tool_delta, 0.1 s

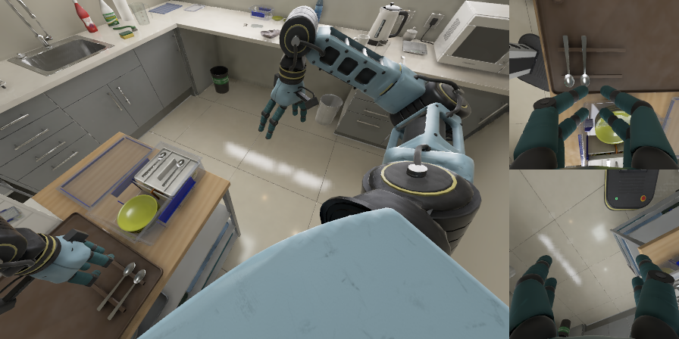R 85 346 400, 0 100 0, -83 0 -55, 112, tips 19 -66 131, 19 66 131, -19 66 131, -19 -66 131. L -369 451 40, -7 100 1, -89 -7 44, 15, tips 19 16 131, 19 -16 131, -19 -16 131, -19 16 131. Base. Camera 577, 0 83 55, 100 0 0

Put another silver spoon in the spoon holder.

Rr500500500 L556485540506498500500t500499500i500500500m500500500r500500500 B500500500
